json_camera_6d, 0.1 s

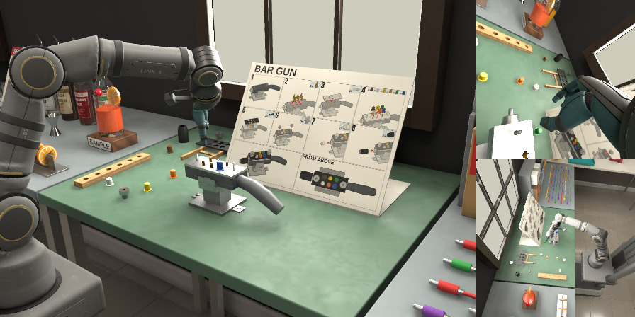R -83 -48 1138, 5 93 37, -12 -36 92, 22, tips 12 16 104, 12 63 106, 6 37 62. Base. Camera 1284, -5 -93 -37
{"arm": {"position": [-0.083, -0.048, 1.138], "rotation": [-0.991, 0.089, -0.097, -0.123, -0.365, 0.923], "gripper": 0.022, "thumb": [0.012, 0.016, 0.104], "index": [0.012, 0.063, 0.106], "middle": [0.006, 0.037, 0.062]}, "base": [0.000, 0.000, 0.000]}

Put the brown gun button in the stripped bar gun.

{"arm": {"position": [-0.109, -0.055, 1.201], "rotation": [-0.991, 0.091, -0.097, -0.124, -0.368, 0.922], "gripper": 0.021, "thumb": [0.012, 0.015, 0.104], "index": [0.012, 0.063, 0.106], "middle": [0.006, 0.037, 0.062]}, "base": [0.000, 0.000, 0.000]}
